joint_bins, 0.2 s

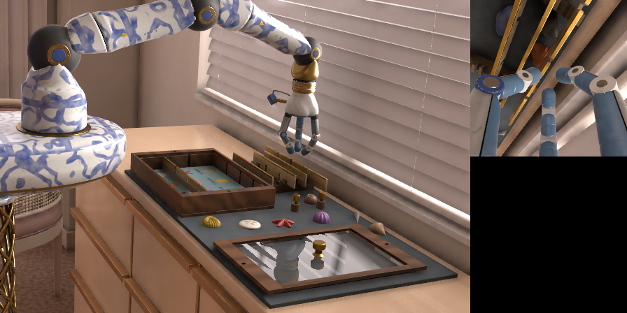R joints 4 67 11 47 -11 66 5, 693 0 97, -1 0 -100, 100 -1 -1, 22, tips 0 -19 147, 16 9 147, -17 9 147. Torso joints 539. Base. Camera -344 -1636 614, 45 85 -27, 89 -44 7

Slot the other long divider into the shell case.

128 128 128 128 128 128 128 40 128 128 128 128 128 128 128 128 128 128 128 128 128
